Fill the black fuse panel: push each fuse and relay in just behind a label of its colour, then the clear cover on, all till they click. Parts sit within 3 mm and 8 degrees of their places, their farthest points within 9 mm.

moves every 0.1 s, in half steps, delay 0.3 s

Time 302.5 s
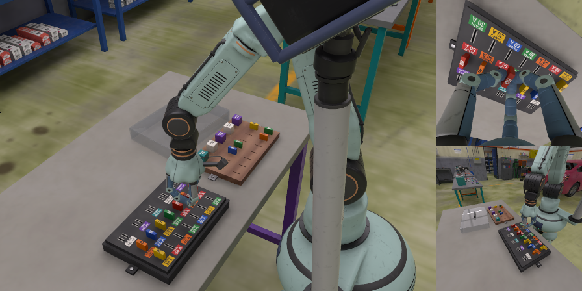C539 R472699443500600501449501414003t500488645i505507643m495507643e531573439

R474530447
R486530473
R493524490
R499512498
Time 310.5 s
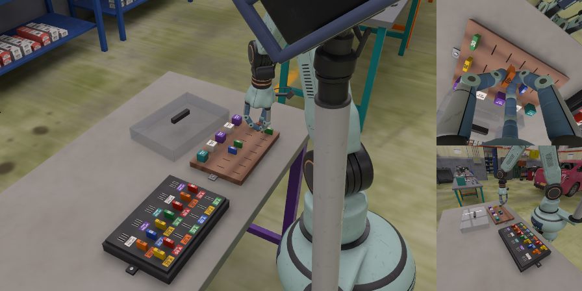C539 R523699527500600500449500414003t500488645i505506643m495506643e541576464

R446500408
R446500408
R446500408
R446502408
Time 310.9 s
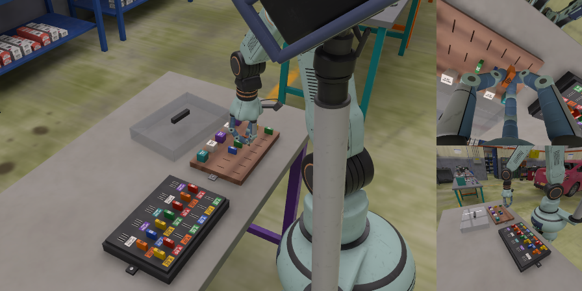C539 R511699506500600501449501414003t500488645i505506643m495506643e541572453

R444502409
R444500409
R443500408
R446500408
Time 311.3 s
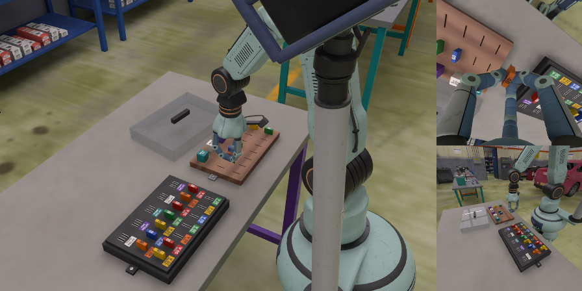C539 R499699486500600501449501414003t500488645i505506643m495506643e542571446

R444502409
R443502408
R443502408
R444500409500500500500
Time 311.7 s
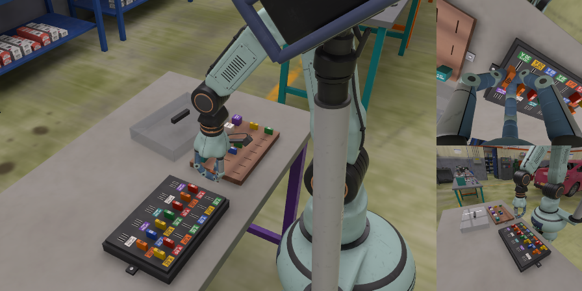C539 R487699466500600501449501414003t500488645i505506643m495506643e540571443

R444506409
R447512413
R457524430
R468532449
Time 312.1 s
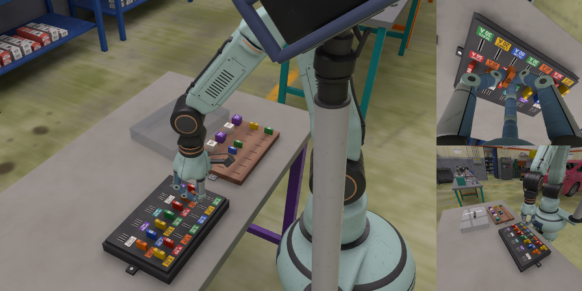C539 R475699446500600501449501414003t500488645i505506643m495506643e533573440

R483530473
R493522490
R499514498
R500506500498500501500
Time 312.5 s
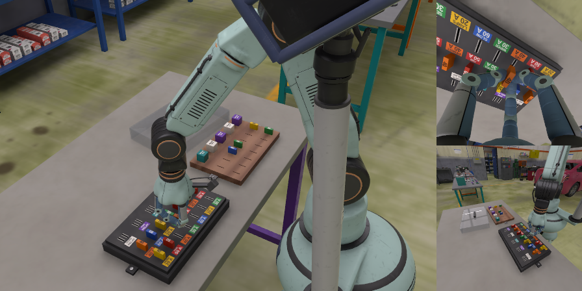C539 R467704432500600501449501414003t500488645i505506643m495506643e523576437

hold
hold
R498508501499500498500
R498516501
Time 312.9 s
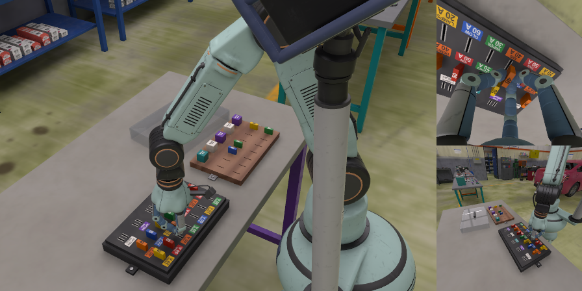C539 R467707431500600500449500414003t500488645i505506643m495506643e522577437

R498518501
R501516502
R501516502
R500520500
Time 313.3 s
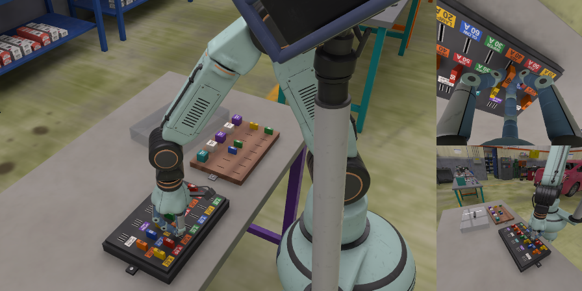C539 R466709431501600500449500414003t500488645i505506643m495506643e519578437

R500522500
R500522500
R499518498
R499516498
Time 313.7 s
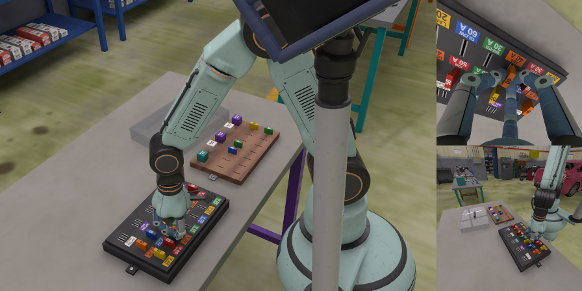C539 R467712432501600500449500414003t500488645i505507643m496507643e517579437

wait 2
R499506498t500520488i479485482m520486483
R499500498t500501500i499500500m501500500
R499498498t500498500i501501500m499501500
R500498500t500497500i503502500m497502500
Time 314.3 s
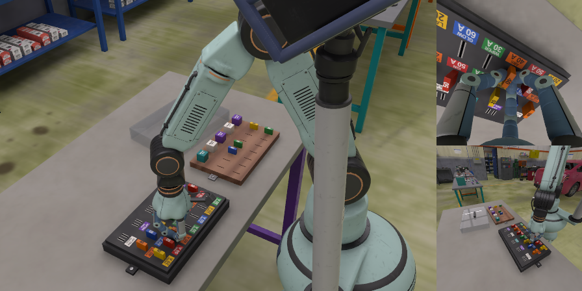C539 R467713432500600500449500414003t500488645i505507643m496507643e517579437

R500488500t500497499
R500472503
R506458515
R515454534i504501501m497501501
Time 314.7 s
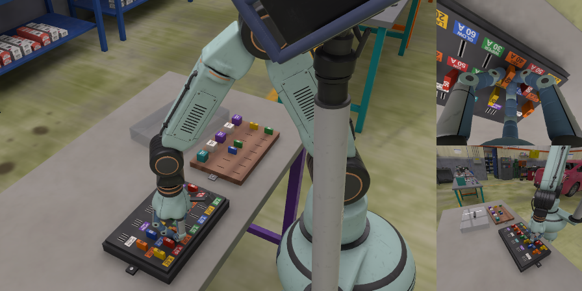C539 R467712432501600500449500414010t500484646i508509644m493509643e518579437

R527464562t500499501i506501502m495501502
R537478585t500498501i506501502m493501502
R542490595t500498501i505501501m494501502
R542498595i504500501
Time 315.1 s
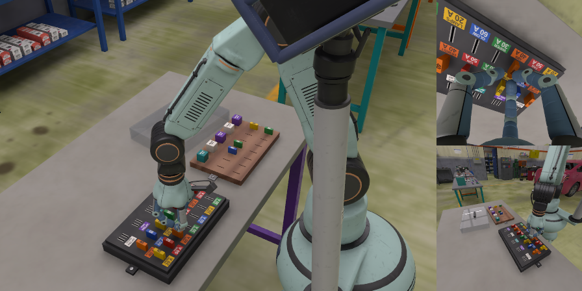C539 R469703437500600499449500414014t500483645i510509644m491509644e527575440

R544500594500500500500m497500502
R542500595m498500501
R542502595t500499500
R542502598
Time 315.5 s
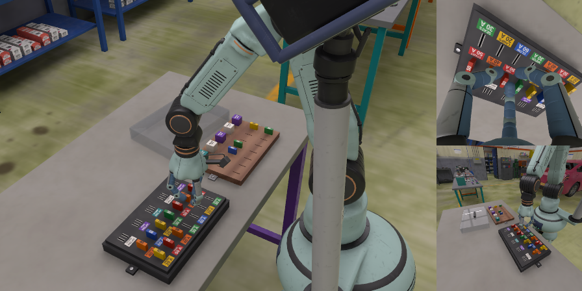C539 R478701458500600499449499414022t500481646i516510646m484510646e534573444

R542500598
R542500598
R542502598
R543502597
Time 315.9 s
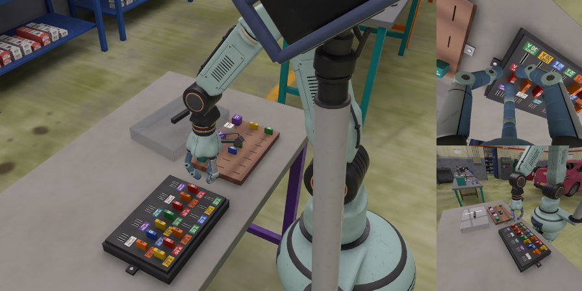C539 R487701479500600499449499414024t500480646i517510646m483510647e535573449

R542502598
R542502598
R542504598
R542510598
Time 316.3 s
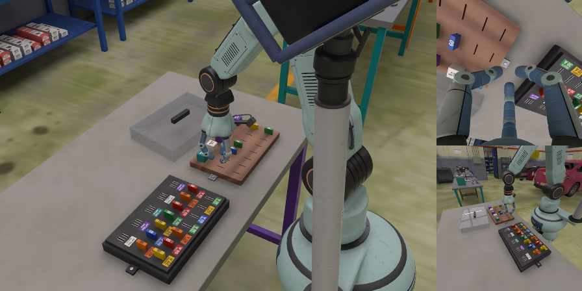C539 R496701500500600499449499414024t500480646i517510646m483510647e535575457

R535526586
R529542570
R517554544
R507558517
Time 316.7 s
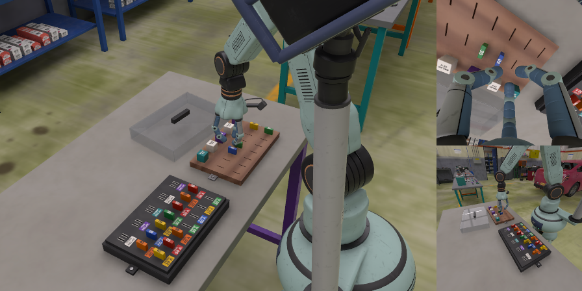C539 R506703521500600499450499414024t500480646i517510646m483510647e534580469

R501546502
R499528498
R500512500501500502500
hold
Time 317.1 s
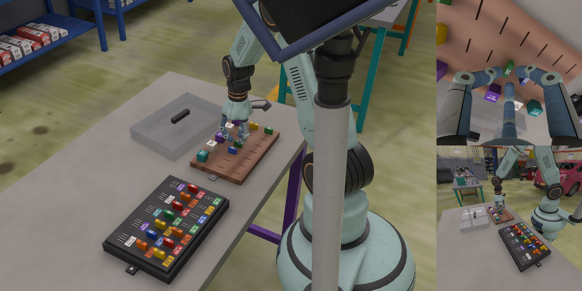C539 R509714529500600499449500414024t500480646i517510646m483510647e531585478

hold
hold
Rt500504500i496498500m504497500
hold
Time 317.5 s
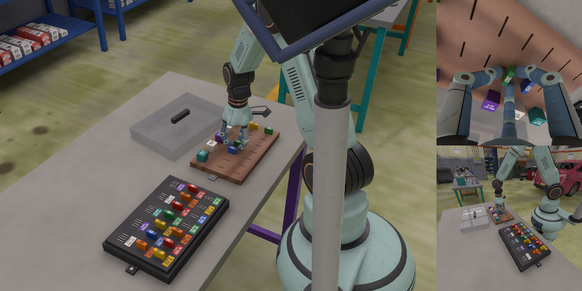C539 R509716529500600500449500414024t500480646i517510646m483510647e530586479

Rt500504500i496498500m505497500
Rt500504500i496498500m505497499
Rt500504500i496498500m505497499
Rt500499500i496497500m501500500
Rt500514492i482489488m518489488
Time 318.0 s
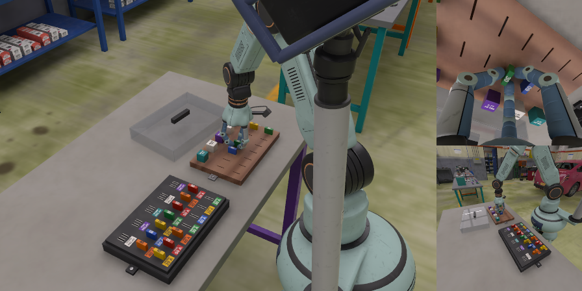C539 R509716529500600500449500414015t500484646i513508647m487508647e530586479

R500502500t500529481i468480470m533480470
Rt500538469i463477455m538476455
Rt500537471i465477457m536477457
Ri465477457
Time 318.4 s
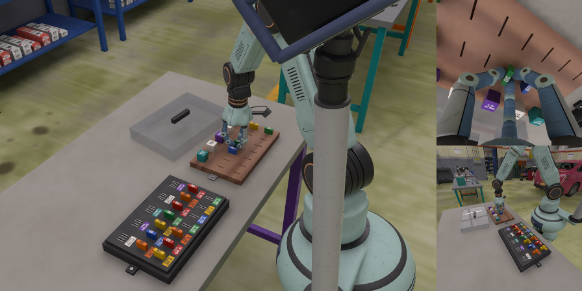C539 R509716529500600500449500414004t500486646i506505644m494505644e530586479

Rt500535473
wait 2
R500488500
R499470498
R496448491
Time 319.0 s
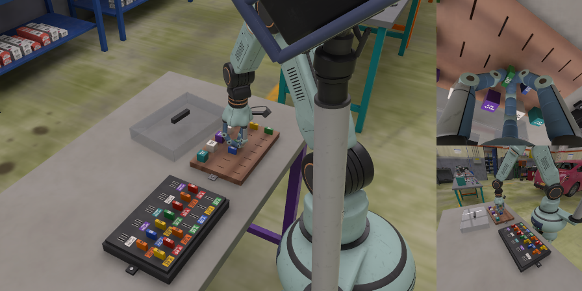C539 R509717529500600500449500414003t500488645i505506643m495506643e530586479

R492432479
R482436454
R471452430
R464472413
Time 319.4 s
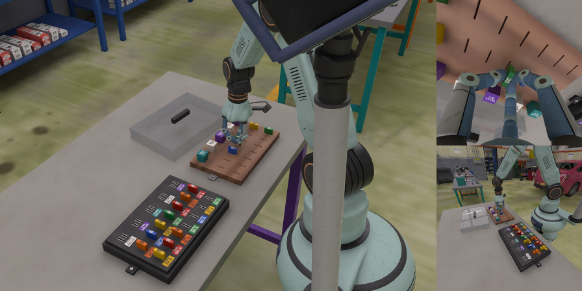C539 R508708528500600500449500414003t500488645i505506643m495506643e533581471

R462488407
R462498407
R461500405
R460500403
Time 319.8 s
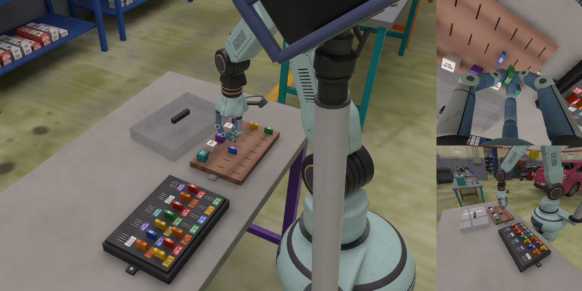C539 R502699512500600501449500414003t500488644i505506644m496506643e536575458

R460500403
R460500403499500498500
R459500406
R459502406498500501500
